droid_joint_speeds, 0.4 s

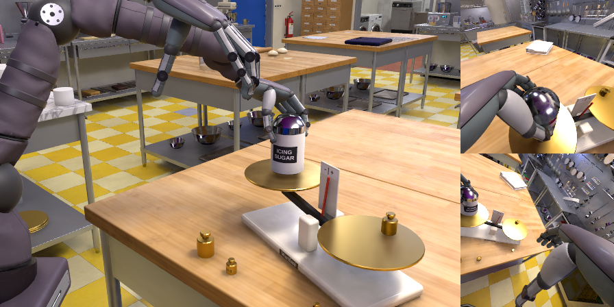R joints -28 14 33 90 -50 78 63, 487 48 430, 0 0 -100, 100 0 0, 114, tips 15 -24 137, 21 109 141, 4 109 141, -13 110 136, -28 111 118. L joints 2 15 -13 87 3 30 17, 670 398 246, 25 -43 -87, -87 -50 0, 72, tips 15 1 140, 21 -86 141, 4 -87 141, -12 -81 136, -28 -84 121. Torso joints 536. Camera 522 -628 575, 1 94 -34, 100 -1 -1

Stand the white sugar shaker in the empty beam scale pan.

[0.00, 0.00, 0.00, 0.00, 0.00, 0.00, 0.00, 0.00, 0.000, 0.000, 0.000, 0.000, 0.000, 0.000, 0.000, 0.000, 0.000, 0.000, 0.000, 0.000, 0.000, 0.000, 0.000, 0.07, 0.05, 0.03, 0.08, 0.09, -0.13, -0.10, 0.50, 0.000, 0.000, 0.000, 0.000, 0.000, 0.000, 0.000, 0.000, 0.000, 0.000, 0.000, 0.000, 0.000, 0.000, 0.000, 0.000]
